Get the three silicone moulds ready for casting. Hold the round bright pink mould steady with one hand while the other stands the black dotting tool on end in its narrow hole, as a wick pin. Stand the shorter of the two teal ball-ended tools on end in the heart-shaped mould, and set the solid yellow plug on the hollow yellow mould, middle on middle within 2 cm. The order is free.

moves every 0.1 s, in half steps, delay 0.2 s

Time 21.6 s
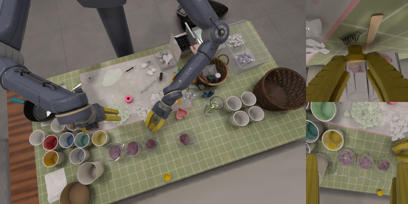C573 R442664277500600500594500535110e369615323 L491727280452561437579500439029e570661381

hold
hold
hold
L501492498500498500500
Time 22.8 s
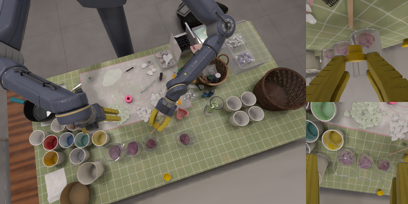C573 R442664277500600500594500535110e369615323 L499710278458559431585500448029e576657385

L545462417494474501500
L536482408494472501500
L523502402494472501504
L513522400494472501500
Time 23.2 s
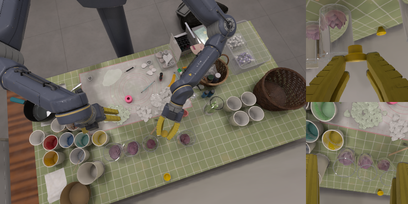C573 R442664277500600500594500535110e369614323 L509698264470556423593500463029e574655381

L508532399493472500500
L501540409494474501500e409538445
L496540425496476499500e413530453
L497528452496484499500
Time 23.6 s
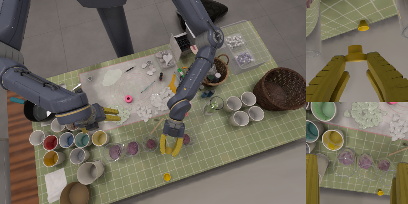C573 R442664277500600500594500535110e369614323 L513701244484553417598500481029e560662370

L497518476497490501500
L500510493
hold
hold
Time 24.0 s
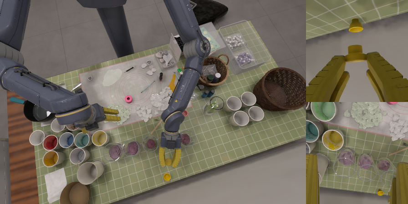C573 R442664277500600500594500535110e369614323 L513707232493551414600500492029e547666363

hold
L498506482
L499512463501500498500
L497518444
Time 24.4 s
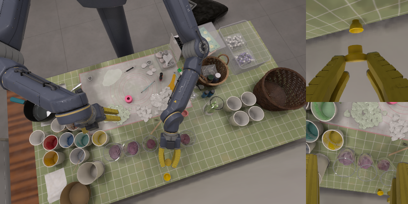C573 R442664277500600500594500535110e369614323 L512707232494551414600501493029e546666363

L497522437
L495528436
L494530441501498498500
L497532459
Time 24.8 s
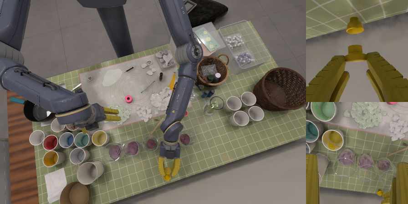C573 R442664277500600500594500535110e369614323 L512711221494552415600500493029e537663355

L499534477
L501538491
L501534496
L500528500
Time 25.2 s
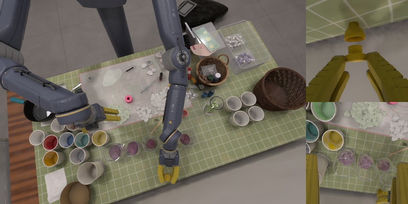C573 R442664277500600500594500535110e369614323 L511718213495552415600500494029e522657345

L503518499e457494488
Le467496492
L501504498
L500504500500500500500
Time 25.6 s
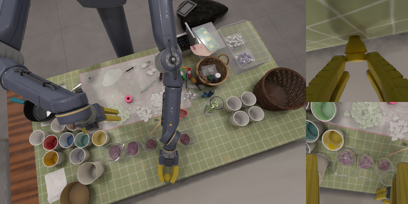C573 R442664277500600500594500535110e369614323 L512723213495552415600499494029e513655342

hold
hold
L500500500
hold
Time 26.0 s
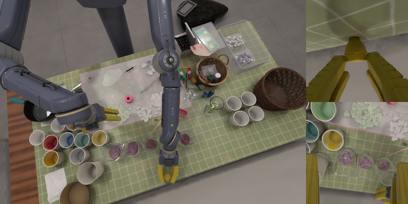C573 R442665277500600500594500535110e369614323 L512723213495552415600499494029e510655341

L500500500500500500515
L500500500
hold
hold
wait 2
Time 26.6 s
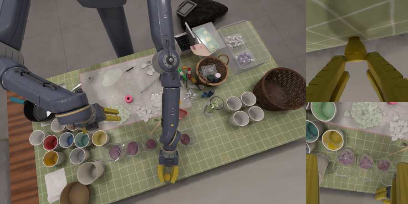C573 R442665277500600500594500535110e369614323 L512723213495552415600499494035e510655341

hold
L500494500e519500504
L500488500e539502507
L501486503500500500500e545504512
